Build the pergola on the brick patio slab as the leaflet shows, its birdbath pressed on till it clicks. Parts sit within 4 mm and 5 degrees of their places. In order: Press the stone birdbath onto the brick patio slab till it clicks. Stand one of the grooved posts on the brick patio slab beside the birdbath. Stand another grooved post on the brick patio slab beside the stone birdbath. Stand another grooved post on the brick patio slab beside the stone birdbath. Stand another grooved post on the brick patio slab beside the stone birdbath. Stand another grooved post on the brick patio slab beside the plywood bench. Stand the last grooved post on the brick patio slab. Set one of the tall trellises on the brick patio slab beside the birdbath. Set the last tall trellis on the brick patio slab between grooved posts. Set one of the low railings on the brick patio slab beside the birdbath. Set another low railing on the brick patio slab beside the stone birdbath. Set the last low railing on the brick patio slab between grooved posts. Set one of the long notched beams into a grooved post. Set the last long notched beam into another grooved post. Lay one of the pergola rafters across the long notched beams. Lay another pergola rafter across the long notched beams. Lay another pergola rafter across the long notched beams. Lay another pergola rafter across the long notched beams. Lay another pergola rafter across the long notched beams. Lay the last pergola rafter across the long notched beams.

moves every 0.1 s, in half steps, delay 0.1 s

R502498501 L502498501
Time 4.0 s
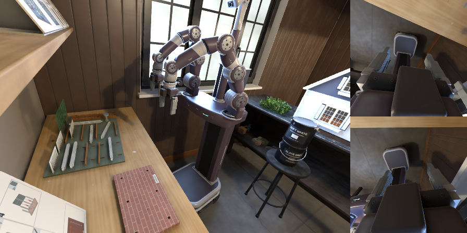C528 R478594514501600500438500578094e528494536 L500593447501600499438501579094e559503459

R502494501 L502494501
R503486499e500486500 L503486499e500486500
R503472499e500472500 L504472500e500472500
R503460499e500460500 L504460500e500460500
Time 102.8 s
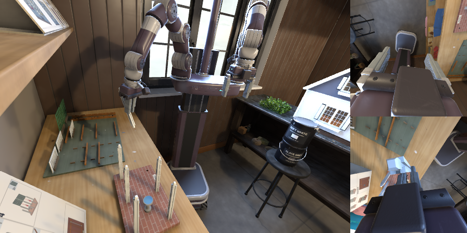C528 R461587413484599506538501592013e493478451 L574554418501600500401501486094e594463475

R571544443505448522500
R559568450500448524500
R549584457497448525500
R543592460495450524500
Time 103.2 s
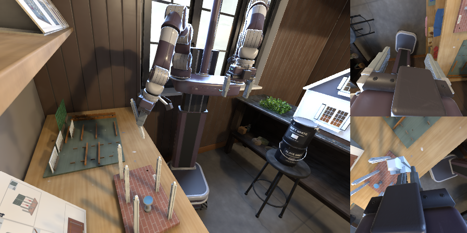C528 R473595403468595502507500600013e501485443 L575554418501600500401501486094e594463475

R542592462495452524500
R542590462494454522500
R538586465494456522500
R531570472494462517500
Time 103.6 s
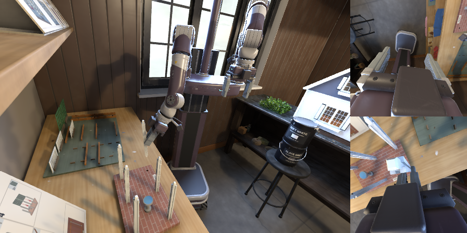C528 R483617394454587485468499595013e512508435 L574554418501600500401501486094e594463475

R522548482497472512500
R512524493497486505500
hold
hold
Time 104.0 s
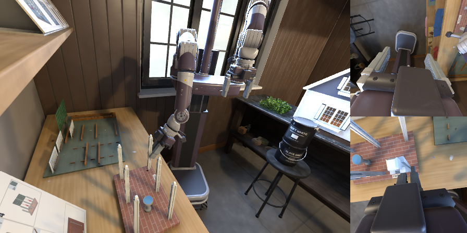C528 R487626390451583476453498588013e515515435 L575554418501600500401501486094e594463475

hold
hold
hold
hold
R498498504
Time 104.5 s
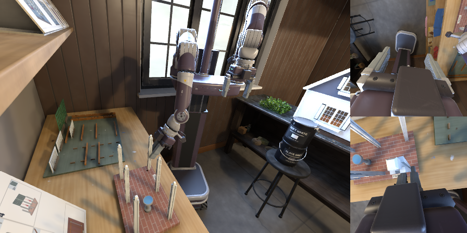C528 R487626390451584476453498588013e515515435 L575554418501600500401501486094e594463475

hold
hold
hold
R498506504499500502500
R497512507496500503500
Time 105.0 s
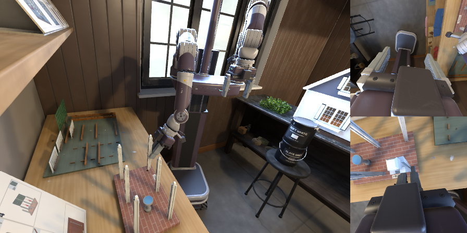C528 R486627390451584476453498588013e515515435 L574554418501600500401501486094e594463475

R493512506
R493506501
hold
R499502502
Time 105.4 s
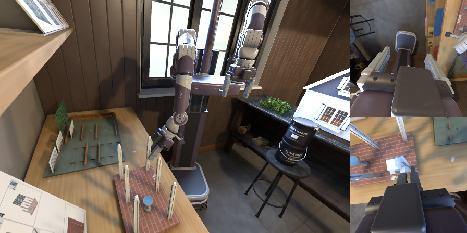C528 R485629391450583475453499588013e514518435 L575554418501600500401501486094e594463475

R499512502
R499522502
R499516502
R501504503
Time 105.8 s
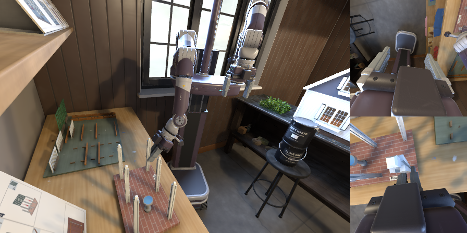C528 R485632391449582474453499588013e514520435 L575554418501600500401501486094e594463475

hold
hold
R503504504501500498512
hold
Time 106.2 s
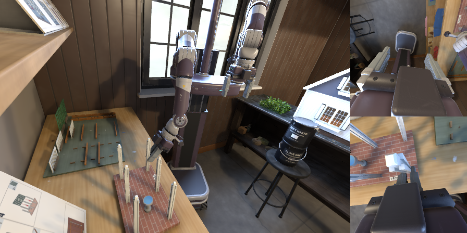C528 R485632391449582474453499588025e514521435 L575554418501600500401501486094e594463475

R504496502
R512476508
R523458517
R525446532501504498500
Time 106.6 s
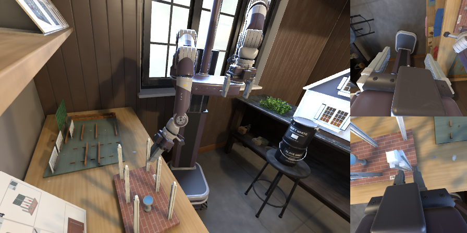C528 R487629392450583474453499588025e516517436 L574554418501600500401501486094e594463475

R513446548502510496503
R486458568502520492500
R459472587501528489500e468452525 Le502502496
R444480595501534487500
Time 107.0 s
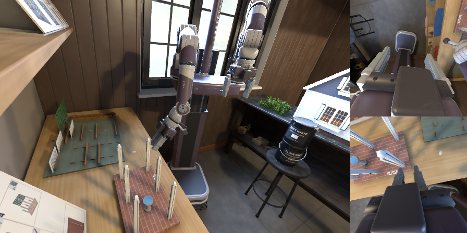C528 R485620405451585480464501593028e514506442 L575554418501600500401501486094e594463475

R438480595501534487500
R432478590501534487500
R426478583499534488503e440472543
R415478569499534488500e436476538
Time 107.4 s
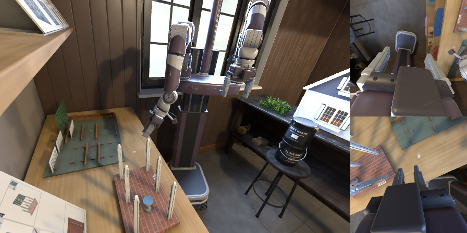C528 R473616420456589490484503599028e506500448 L574554418501600500401501486094e594463475

R405478553499534488500e428476526 Le498500499
R400478535498534490500e423478508 Le499500497
R397478522496534489500
R398478514496532489500
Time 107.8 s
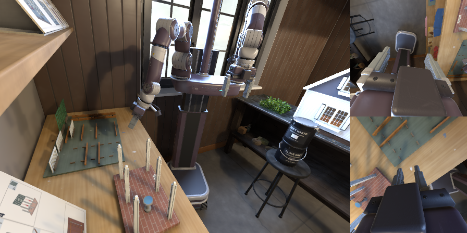C528 R452612429464593499512506599031e487494454 L574554418501600500401501486094e594463475

R405478511495530491500
R421482509496526494500
R443486509496520494500
R471490504
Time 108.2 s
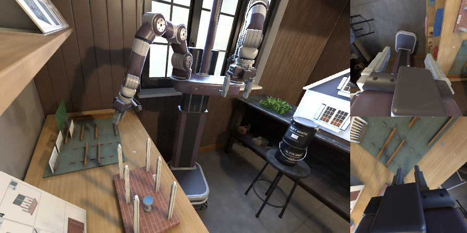C528 R435609430470595502530508595031e474491453 L574554418501600500401501486094e594463475

R490494502
hold
R501496503499502502500
hold
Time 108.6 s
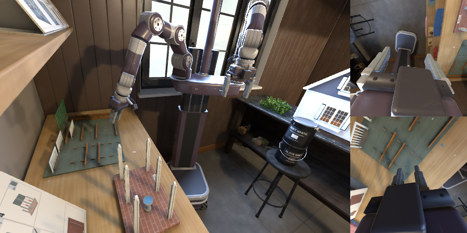C528 R433608430470595502531508595031e473491454 L575554418501600500401501486094e594463475

hold
B500499500
B500492500
B500479500
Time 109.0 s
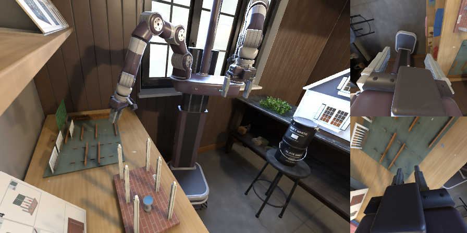C528 R433608430469595502532508594031e473491454 L574554418501600500401501486094e594463475

R497502501 B499465500
B498454500
B498448500
B499450500
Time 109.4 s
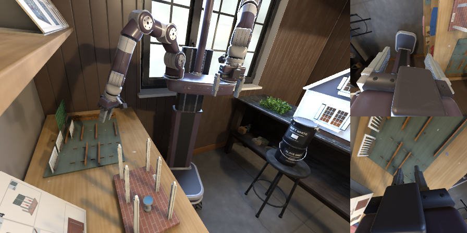C528 R415608428469595502532508594031e455492452 L556554416501600500401501486094e576463473

B499457500
B499470500
B499485500
hold
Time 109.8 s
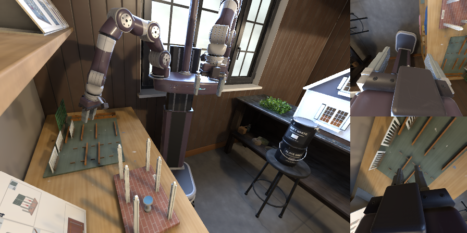C528 R401609426470595502532508594031e443491450 L542554415501600500401501486094e564463472

hold
hold
R495502502
hold
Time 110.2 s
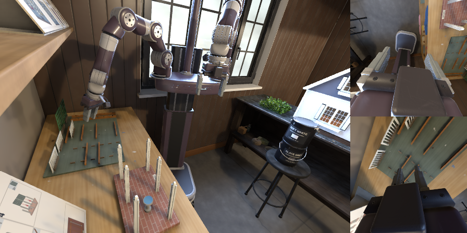C528 R403608427469595502532508594031e442492450 L544554415501600500401501486094e563463472

hold
hold
hold
hold
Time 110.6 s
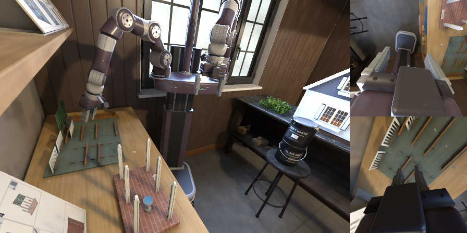C528 R402608427470595502532508594031e442491450 L543554415501600500401501486094e563463472

hold
R499502502 L499502502
R499512502e500514500 L499512502e498514499
R501528503e500530500 L501528503e500530500
